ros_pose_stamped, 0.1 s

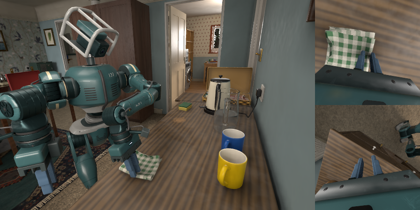R 527 -321 108, 1 0 -100, -94 35 -1, 25. L 542 -87 16, 25 12 -96, 41 -91 -1, 16. Base. Camera 954 -315 413, -73 60 -32, 65 76 -4
right_pose: {position: {x: 0.5272, y: -0.3206, z: 0.1076}, orientation: {x: -0.571, y: 0.821, z: -0.004, w: 0.006}}
right_gripper: {position: 0.0247}
left_pose: {position: {x: 0.5415, y: -0.0868, z: 0.0162}, orientation: {x: -0.968, y: -0.207, z: -0.136, w: 0.032}}
left_gripper: {position: 0.0163}
base: {forward: 0.0000, left: 0.0000, turn_left: 0.000}

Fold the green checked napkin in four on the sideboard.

right_pose: {position: {x: 0.5276, y: -0.3210, z: 0.1077}, orientation: {x: -0.571, y: 0.821, z: -0.004, w: 0.006}}
left_pose: {position: {x: 0.5403, y: -0.0826, z: 0.0131}, orientation: {x: -0.968, y: -0.207, z: -0.136, w: 0.032}}
left_gripper: {position: 0.0074}
base: {forward: 0.0000, left: 0.0002, turn_left: 0.000}
